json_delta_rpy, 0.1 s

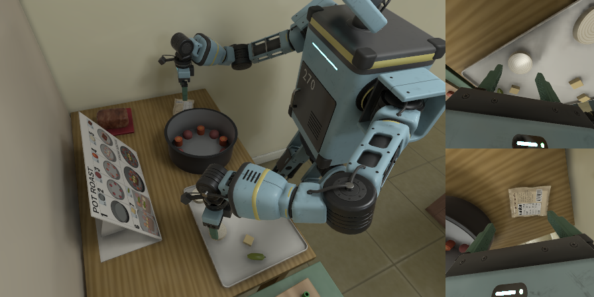R 517 -300 129, 0 0 -100, 0 -100 0, 110. L 468 324 60, -13 7 -99, -48 -88 0, 70. Base. Camera 591 693 808, -19 -66 -72, -98 19 8

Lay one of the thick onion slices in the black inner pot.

{"left": {"position": {"x": 0.1, "y": -0.4, "z": -11.5}, "rotation": {"roll": 0.0, "pitch": 0.2, "yaw": 0.0}, "grip": 0.61}}
